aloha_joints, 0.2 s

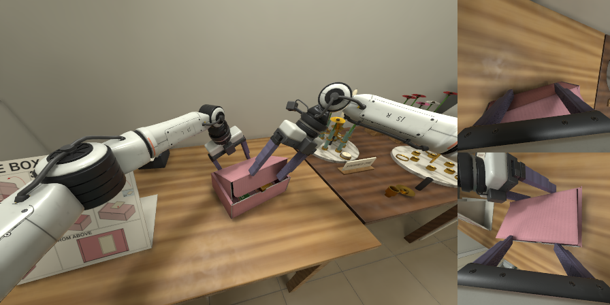R joints 88 58 -81 100 -68 79 34, 466 -187 141, 0 48 -88, 13 -87 -47, 110. L joints 87 -8 -91 40 -85 67 65, 607 -116 57, 15 -33 -93, 29 -89 36, 110. Torso joints 307. Camera 155 -14 488, 78 -12 -62, -16 -99 0
[1.514, -0.137, -1.586, 0.698, -1.476, 1.173, 1.126, 0.86, 1.536, 1.009, -1.405, 1.739, -1.195, 1.377, 0.590, 0.86, 0.307]

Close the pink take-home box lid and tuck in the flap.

[1.513, -0.139, -1.585, 0.696, -1.474, 1.174, 1.120, 0.86, 1.558, 0.997, -1.441, 1.834, -1.326, 1.377, 0.651, 0.86, 0.306]
